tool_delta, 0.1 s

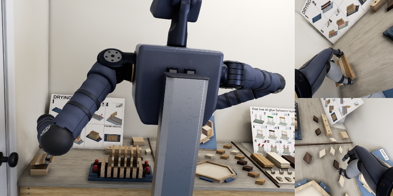R 247 499 1341, 0 100 0, -77 0 64, 15, tips 15 26 124, 15 68 126, 6 43 74, -10 40 66, -21 39 59. L -390 563 1110, -11 99 -4, 15 -2 -99, 84, tips 15 3 124, 24 -95 125, 6 -96 125, -10 -40 63, -21 -39 57. Base. Camera 1491, 2 22 98, 100 -9 0

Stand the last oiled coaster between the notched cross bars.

R500500500500500500499t500500500i500500500m500500500r500500500l500500500 L539504460500530501485t500479501i499512501m500510500r500500497l501500498 B500500500
